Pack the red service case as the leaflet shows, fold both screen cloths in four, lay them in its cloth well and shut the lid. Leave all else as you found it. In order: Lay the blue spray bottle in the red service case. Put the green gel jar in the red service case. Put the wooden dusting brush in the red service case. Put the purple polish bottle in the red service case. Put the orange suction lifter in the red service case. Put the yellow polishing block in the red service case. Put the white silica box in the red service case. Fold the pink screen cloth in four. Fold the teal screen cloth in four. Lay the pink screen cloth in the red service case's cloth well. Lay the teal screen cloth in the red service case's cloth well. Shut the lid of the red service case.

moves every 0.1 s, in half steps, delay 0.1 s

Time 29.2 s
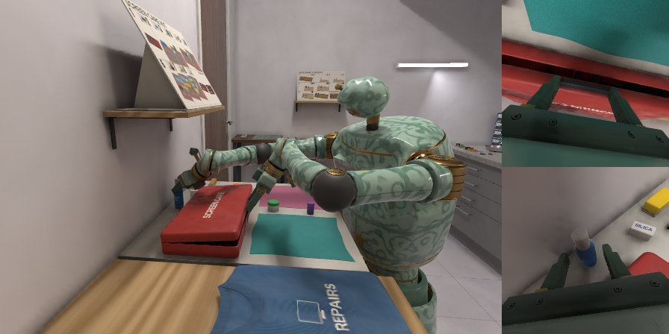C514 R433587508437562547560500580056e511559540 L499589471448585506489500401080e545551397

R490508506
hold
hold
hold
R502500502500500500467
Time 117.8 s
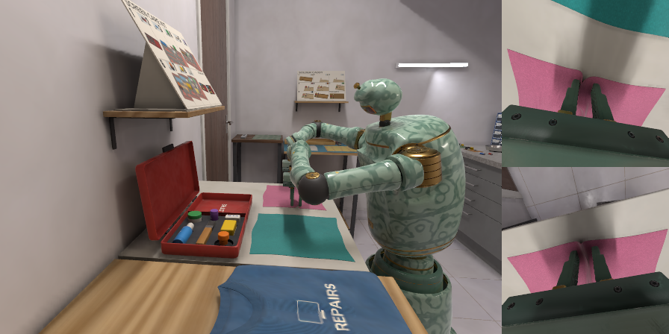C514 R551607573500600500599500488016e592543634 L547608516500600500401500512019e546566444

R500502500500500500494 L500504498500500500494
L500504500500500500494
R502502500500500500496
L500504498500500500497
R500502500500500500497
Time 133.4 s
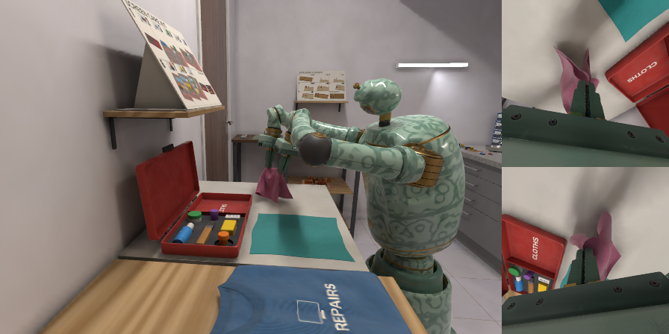C514 R518573538482597483589523540002e567536606 L530575521471595511411477460004e545537445

R503500484491556514500 L465498472489554514500
R503500482491554512500 L467498477491552514500e499550476
R503500484494542510500 L473496483493542512500
R503500488496530508500 L479498487494530508500
R502500494496516504500 L490498494496516504500
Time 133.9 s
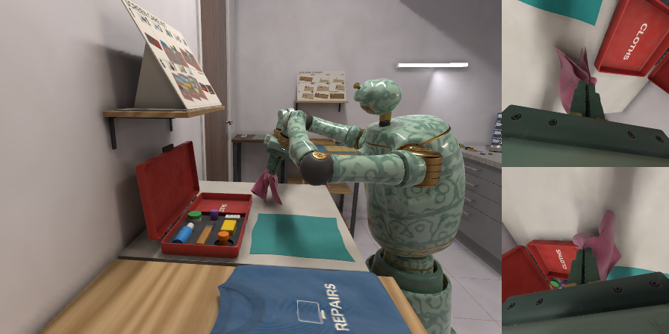C514 R519573534465593489594535494002e568531606 L521574515467592519406465505004e545549437

hold
hold
hold
hold
hold
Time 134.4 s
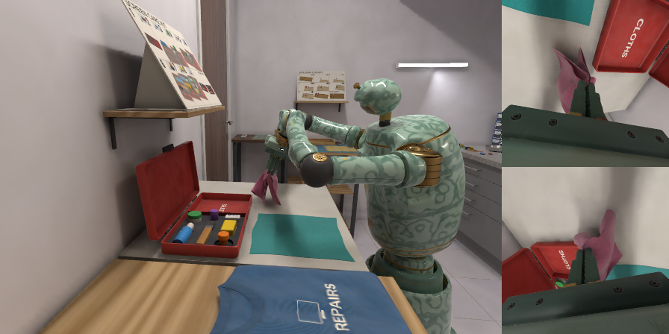C514 R519573533464593489593535490002e568531605 L520574514467592519407465510004e545550436

hold
hold
hold
hold
hold
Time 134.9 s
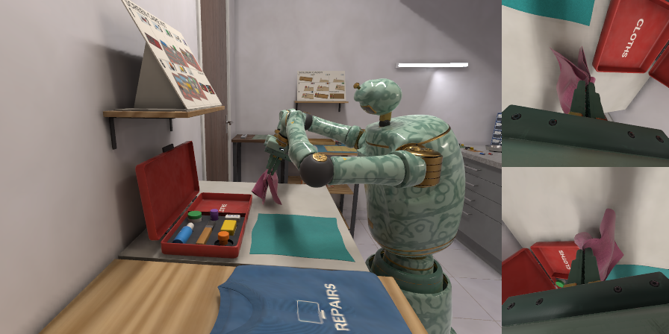C514 R519573533464593489593535490002e568531605 L520574514467592519407465510004e545550436

hold
hold
hold
hold
hold
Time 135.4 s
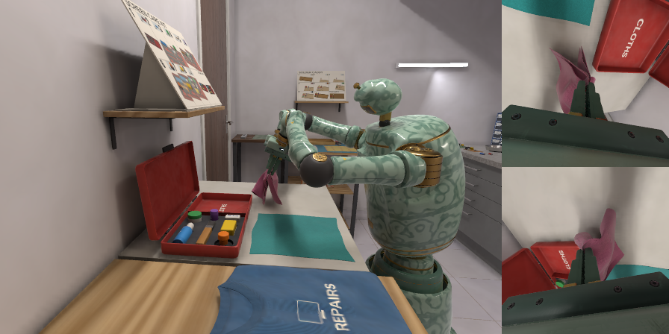C514 R519573533464593489593535490002e568531605 L520574514467592519407465510004e545550436

hold
hold
hold
R518508499502502500500 L516508499500502500500
R538520498 L534520497500502498500
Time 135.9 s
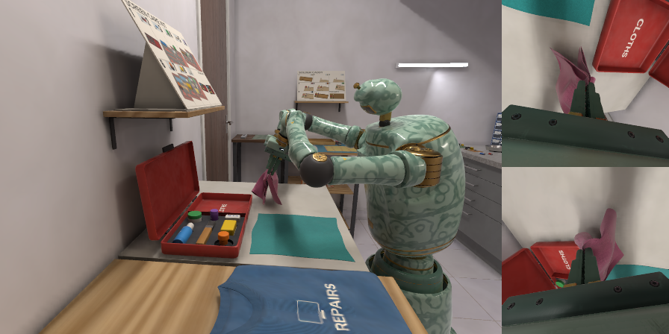C514 R519573533464593489593535490002e568531605 L520574514467592519407465510004e545550436

R556534494500500496500 L554534494500500496500
R568544493498500494500 L570544493498500494500
R574552493498500492500 L574552493498500492500e503520488
R576554491498500490500 L574554491498500490500e502528492
R574554491500500490500 L574556491498500490500
